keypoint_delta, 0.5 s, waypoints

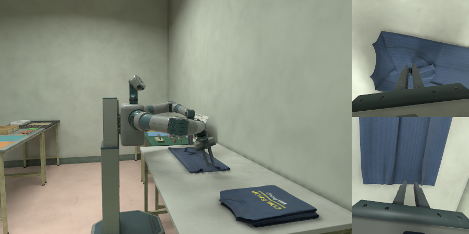R 231 469 1519, 30 95 8, 92 -31 24, 25. L 129 445 2015, 3 100 2, 56 0 -83, 13. Base. Camera 520, 0 11 99, 100 -1 0

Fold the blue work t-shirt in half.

R500500500 L515529508491501497497501491 B500500500
